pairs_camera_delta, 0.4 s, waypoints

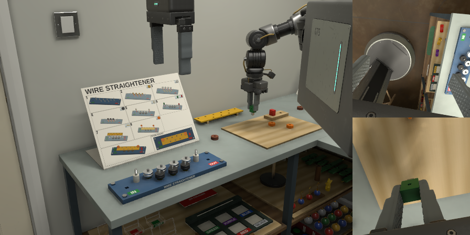R 331 -44 1424, 3 94 34, 56 27 -79, 23. L -11 -105 631, 2 94 34, -43 -30 85, 110. Base. Camera 554, -3 -94 -33

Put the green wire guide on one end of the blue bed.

R: position x=-110 y=+39 z=-101 rotation rx=-0.2 ry=+0.0 rz=+0.1 grip=-10 | L: position x=+0 y=+0 z=+0 | base forward=+0 left=+0 turn_left=+0.0
